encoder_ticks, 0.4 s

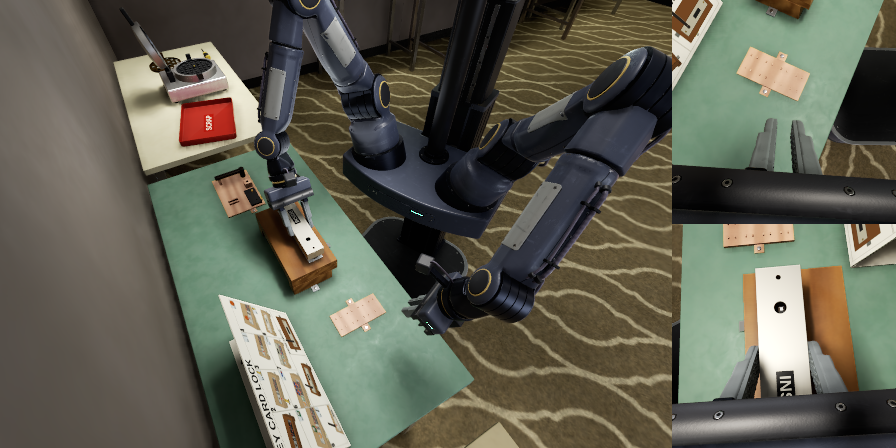R joints -11 32 -26 123 57 29 50, 417 -157 113, 21 47 -85, 92 -40 1, 45. L joints 10 33 -2 98 13 53 67, 467 192 152, -3 -50 -86, -100 7 0, 13. Torso joints 435. Base. Camera 805 263 783, -51 -40 -76, -60 80 -1
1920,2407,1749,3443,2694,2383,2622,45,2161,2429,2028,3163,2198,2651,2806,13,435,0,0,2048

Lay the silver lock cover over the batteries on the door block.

1946,2425,1770,3442,2721,2369,2586,35,2161,2429,2028,3163,2198,2651,2806,13,435,0,0,2048
